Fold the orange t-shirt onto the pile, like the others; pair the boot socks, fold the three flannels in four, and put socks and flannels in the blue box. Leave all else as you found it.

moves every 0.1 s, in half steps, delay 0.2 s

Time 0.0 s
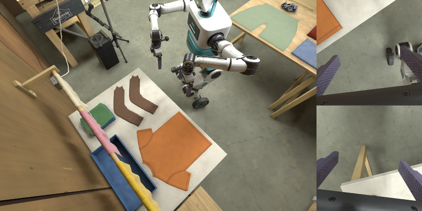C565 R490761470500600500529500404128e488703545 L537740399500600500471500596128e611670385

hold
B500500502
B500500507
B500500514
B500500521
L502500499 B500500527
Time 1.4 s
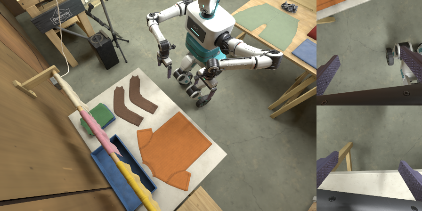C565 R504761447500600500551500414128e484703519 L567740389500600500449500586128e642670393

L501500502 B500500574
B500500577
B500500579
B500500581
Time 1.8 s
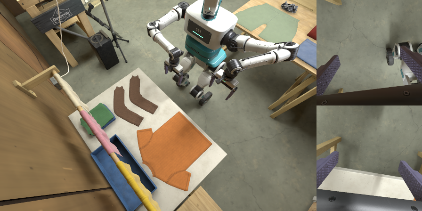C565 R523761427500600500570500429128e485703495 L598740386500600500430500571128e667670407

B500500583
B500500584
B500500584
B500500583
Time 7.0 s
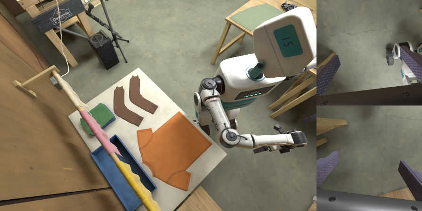C565 R656761295500600500598500520128e583703299 L732740335500600500402500480128e752670410

B510500449
B511500443
R500500500 L500500500 B512499438
B512499433
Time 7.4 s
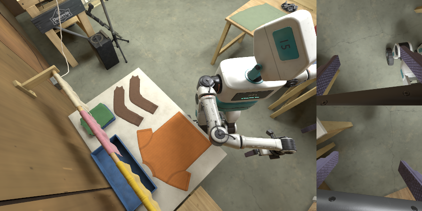C565 R643761288500600500600500508128e570703302 L723740319500600500400500492128e753669388

B513499429
L500500500 B514499426
B514499423
B514499420
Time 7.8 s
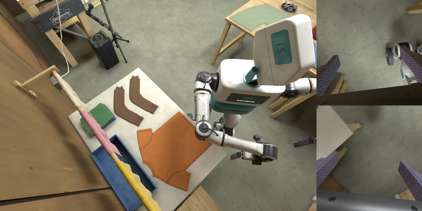C565 R618761280500600500599500485128e552703309 L703740292500600500401500515128e748669357

R498500501 B515499418
B516499417
L499500498 B516499417
B515499417
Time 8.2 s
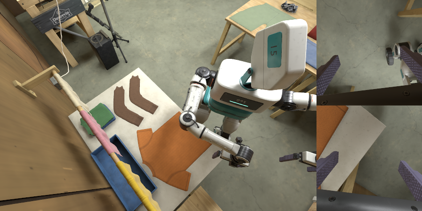C565 R589761279500600500592500461128e533703323 L674741269500600500408500539128e734669321

B515499418
B515499420
B514499422
B514499424
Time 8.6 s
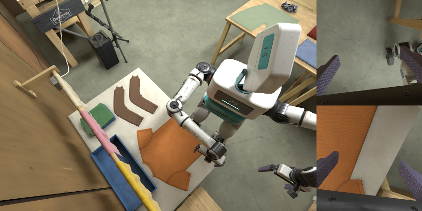C565 R560761284500600500579500439128e516703341 L640740253500600500421500561128e711669289

B513499428
B513499432
B512499437
B511499442
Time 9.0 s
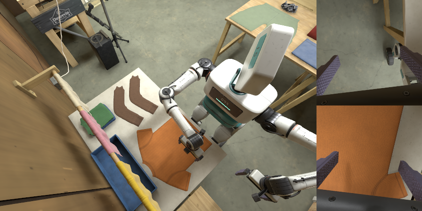C565 R536761295500600500563500423128e506703361 L607741247500600500437500577128e684669265

B510499447
L503500500 B508500453
R502500499 B507500459
B506500466
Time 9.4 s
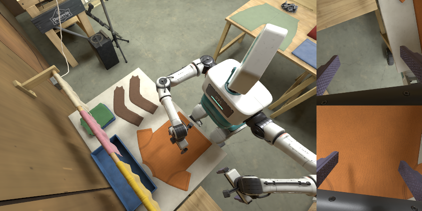C565 R520761307500600500549500413128e502703378 L581740248500600500451500587128e659669251

B505500473
B504500481
B503500488
R502500499 L502500499 B501500495
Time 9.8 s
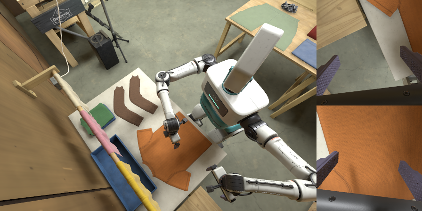C565 R512761314500600500541500409128e501703388 L568741249500600500459500591128e643669245

hold
hold
hold
L500500500
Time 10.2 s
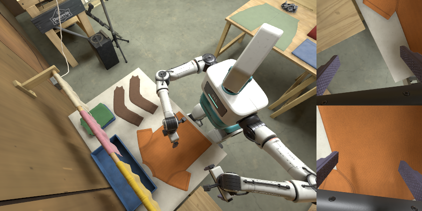C565 R511761316500600500539500408128e501703390 L566741250500600500461500592128e640670244

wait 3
L500500497
L502502493501498502500
L505504486502498503500
L507506480504496505500e518518497
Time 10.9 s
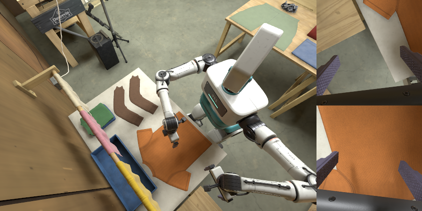C565 R511761316500600500539500408128e501703390 L566741250500600500461500592128e641670244

L508510477504496505500e520520497
L509512476505496506500e522530496
L509518476505498506500
L508522474508498507500
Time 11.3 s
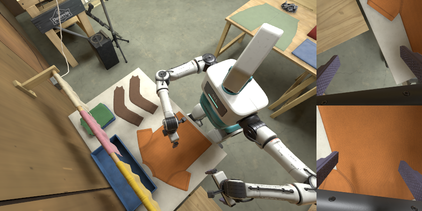C565 R511761316500600500539500408128e501703390 L567742245496600503458496591128e644674243

L506528478508500507500e517550490
L501534482508502507500e512552489
L495538486509504506500e505558486
L490542493509508506500e496562485
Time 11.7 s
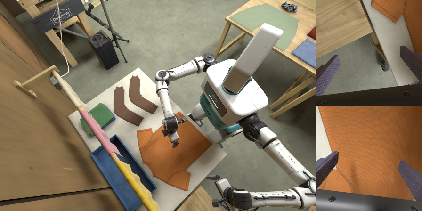C565 R511761316500600500539500408128e501703390 L569748240490599509458488590128e649684242

L482544499509512506500e488566484
L474544505508516504500e478562484
L467544512505518504500
L462542516504522505500e462554483
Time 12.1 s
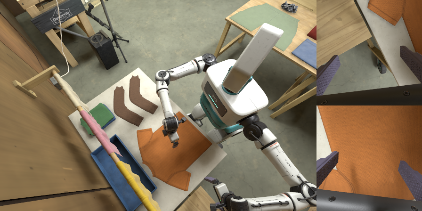C565 R511761316500600500539500408128e501703390 L565757239487598517466479592128e649697238

L456538518502524503500e452552483
L453532520498526501500e445530483
L450526520496528501500e440518487
L450520520493530500500e439508488
